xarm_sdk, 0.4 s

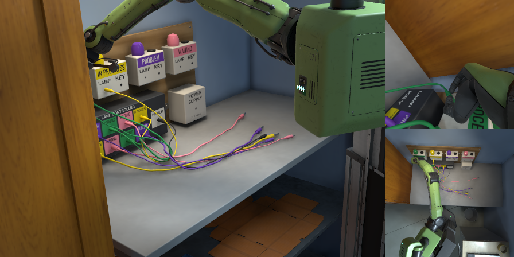R 611 -540 1046, 21 -46 -86, 84 54 -9, 0, tips 17 35 107, 19 56 108, 7 44 65, -10 42 58. Base. Camera 587 816 1455, -24 -90 -36, -96 28 -6
arm.set_servo_cartesian([610.8, -539.6, 1046.0, -173.9, 29.9, 126.0])
arm.set_gripper_position(4)
arm.move_thumb(17.4, 34.6, 106.7)
arm.move_index(18.5, 56.2, 108.0)
arm.move_middle(6.6, 44.0, 64.9)
arm.move_ring(-9.8, 41.9, 58.1)
base.move(0.0, 0.0, 0.0)

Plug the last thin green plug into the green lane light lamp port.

arm.set_servo_cartesian([611.9, -541.6, 1045.7, -173.7, 29.9, 126.1])
arm.set_gripper_position(0)
arm.move_thumb(18.4, 46.6, 100.7)
arm.move_index(21.5, 45.2, 100.9)
arm.move_middle(6.6, 45.0, 64.2)
arm.move_ring(-9.8, 42.4, 57.1)
